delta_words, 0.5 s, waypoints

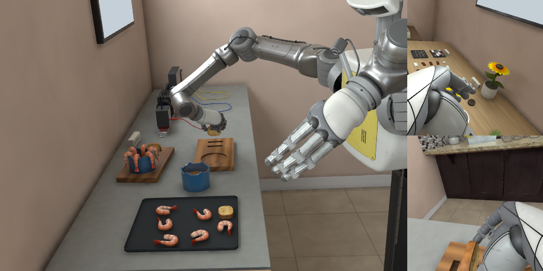R 1 647 1779, 3 77 64, 100 3 -8, 36, tips 12 13 134, 17 82 135, 7 47 71, -11 45 63. L 118 309 722, -70 65 29, 37 -2 93, 104, tips 9 10 133, 25 -112 135, 6 -113 135, -11 -113 131. Camera 756, -3 36 93, 100 7 0

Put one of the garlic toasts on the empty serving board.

R down 38 away 4 tipaway 0 close 15t500506499i500494499m500500500r500500500 L near 1 tipaway 0
